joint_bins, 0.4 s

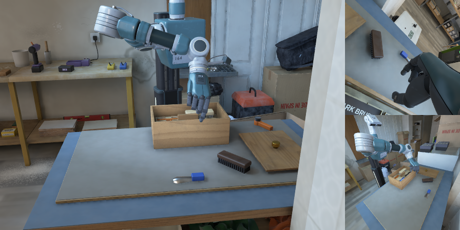R joints 113 38 -118 108 -110 75 -94, 560 -129 154, -12 -9 -99, 96 -26 -10, 27, tips 15 18 124, 15 76 125, 6 43 73, -10 40 63, -22 40 57. Torso joints 712. Base. Camera 1492 -586 557, -87 33 -36, 36 93 -2

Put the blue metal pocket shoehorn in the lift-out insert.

102 135 127 74 103 79 104 71 128 128 128 128 128 128 128 128 128 128 128 129 128 128 128 128 128 128 128
